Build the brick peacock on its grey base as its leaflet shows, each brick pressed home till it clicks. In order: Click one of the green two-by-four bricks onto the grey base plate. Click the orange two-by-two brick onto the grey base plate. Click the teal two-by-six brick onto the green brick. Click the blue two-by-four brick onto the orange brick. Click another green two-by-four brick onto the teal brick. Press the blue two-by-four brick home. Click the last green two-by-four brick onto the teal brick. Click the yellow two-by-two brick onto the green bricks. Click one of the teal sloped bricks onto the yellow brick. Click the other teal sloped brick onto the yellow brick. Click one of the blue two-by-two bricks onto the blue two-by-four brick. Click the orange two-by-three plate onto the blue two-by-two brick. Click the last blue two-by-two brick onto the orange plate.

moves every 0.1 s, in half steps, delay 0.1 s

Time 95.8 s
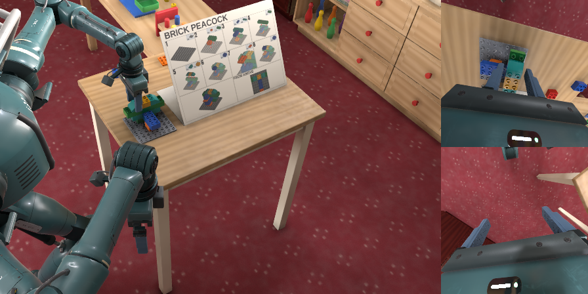C547 R471716389500600500495500600110e445674320 L447749520499600500446500584045e386692562

hold
L500482500
L499464504500500500505
L487460531
L475470562
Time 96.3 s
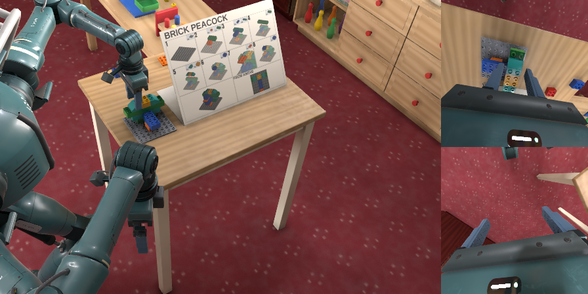C547 R471716389500600500495500600110e445674320 L447745521500600500446500584046e385692562

L464492584e422512494
Re500502500 L462514594e419518492
L461524597e425520487
L461526597e432512486
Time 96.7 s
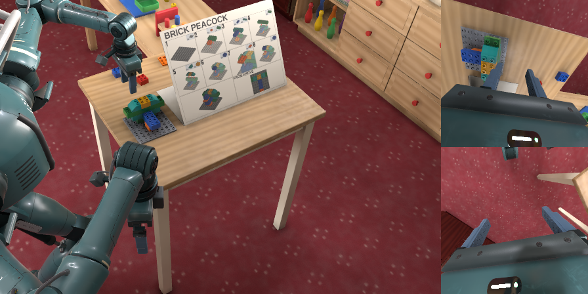C547 R471717389500600500495500600110e445674320 L441743537500600500446500584050e371694561

L461528597500498500500
L461528597
L463528596
L462526592
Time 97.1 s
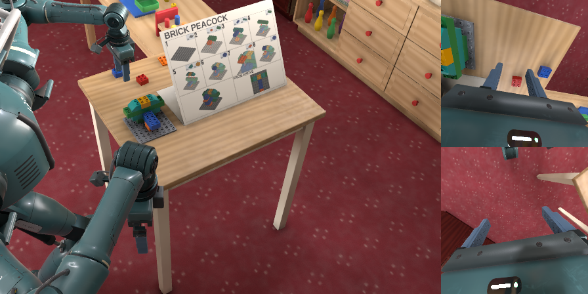C547 R471716389500600500495500600110e445674320 L432749557500600500446500584050e358696558

L466524581e478504492
L474520568e487508494
L482514548
L487508531
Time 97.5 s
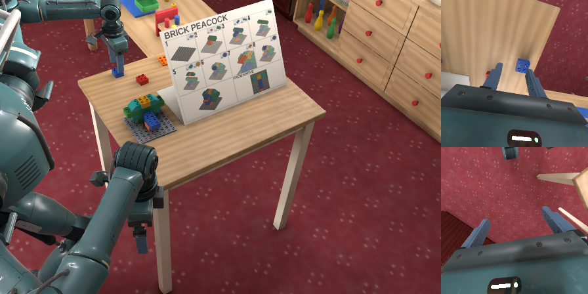C547 R471716389500600500495500600110e445674320 L425754575500600500446500584050e353697556

L493504516
hold
hold
hold
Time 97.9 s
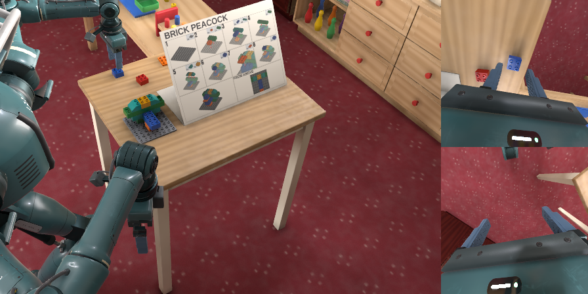C547 R471716389500600500495500600110e445674320 L423755579500600500446500584050e353697556

hold
L502518500
L502534502500498500500
L500542502
L500538500
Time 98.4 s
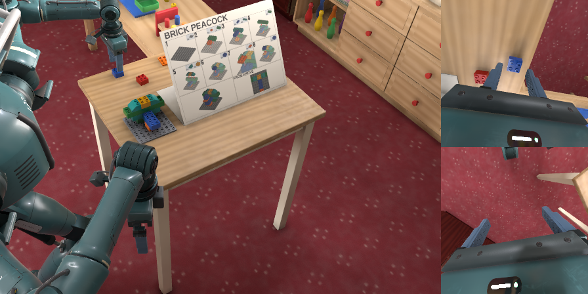C547 R471716389500600500495500600110e445674320 L424757579500600500446500584050e353696556

L500530500
L500522500
L500512500
hold
